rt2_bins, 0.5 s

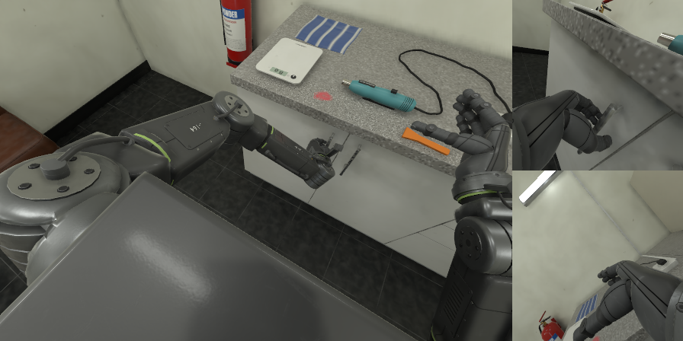R 472 -93 1100, 50 87 -4, 86 -49 17, 81, tips 13 -10 103, 18 89 104, 3 90 105, -11 90 102, -24 88 86. L 612 47 740, 76 -42 -50, -38 -91 18, 27, tips 13 -18 105, 18 -58 106, 4 -58 105, -10 -58 102, -24 -57 92. Camera 110 33 1346, 42 25 -87, 52 -85 0

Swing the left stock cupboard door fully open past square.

0 128 128 128 128 128 128 0 128 128 128 128 128 128 128 128 128 128 128 128 128 128 128 131 126 127 128 128 128 228 127 123 128 128 135 128 128 134 128 128 128 128 128 134 128
